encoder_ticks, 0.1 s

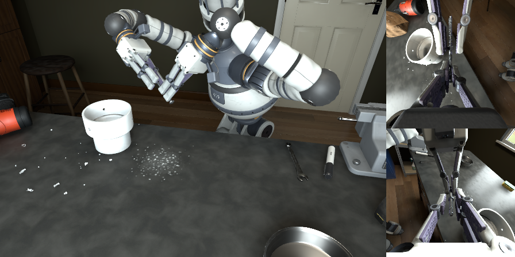R joints 143 15 82 76 -21 -50 110, 430 150 159, -10 86 -50, 92 28 29, 20. L joints 154 66 90 113 -67 -79 -23, 419 205 141, 47 -40 -79, -88 -31 -36, 5. Torso joints 369. Camera 738 812 460, -46 -70 -54, -84 55 0
3673,2215,2976,2908,1814,1476,3305,20,3801,2798,3077,3333,1287,1145,1786,5,369

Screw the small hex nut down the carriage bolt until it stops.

3618,2221,3064,2912,1700,1455,3015,20,3801,2798,3077,3333,1287,1145,1786,0,369
